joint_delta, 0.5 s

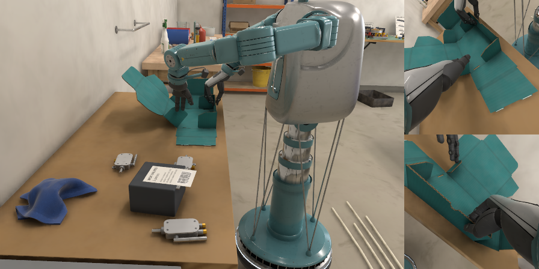R joints 68 24 -92 127 28 -100 97, 368 -43 905, -5 0 -100, 100 2 -5, 0, tips 16 38 123, 21 50 125, 5 51 124. L joints 93 47 -100 91 102 -61 -42, 490 221 933, -3 27 -96, -14 95 27, 30, tips 56 -104 74, 27 -143 97, 5 -154 101. Torso joints 332. Base. Camera 415 1293 1331, 0 -92 -40, -100 -1 2

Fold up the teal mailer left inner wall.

R495500493494496507499500t505526488i497477487m500496498 L410698604490689527265499t500500500i500500499m499501501 B500500500
